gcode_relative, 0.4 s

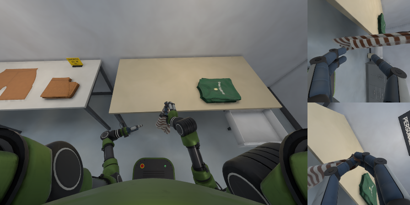R 470 -87 1117, 96 15 -24, 28 -40 87, 0, tips 0 -9 144, 12 -2 144, -12 3 146. L 400 124 879, 46 -75 -47, -8 -56 82, 59, tips 0 39 146, 12 -37 147, -12 -37 147. Base. Head 0 57. Camera 101 0 1714, 54 0 -84, 0 -100 0

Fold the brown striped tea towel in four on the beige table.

T1 G91 G1 X-0.6 Y0.4 Z-1.2 A-11.2 B-1.6 C10.9 S0.0
T2 G91 G1 X0.0 Y0.0 Z0.0 A0.0 B0.0 C0.0 S59.5
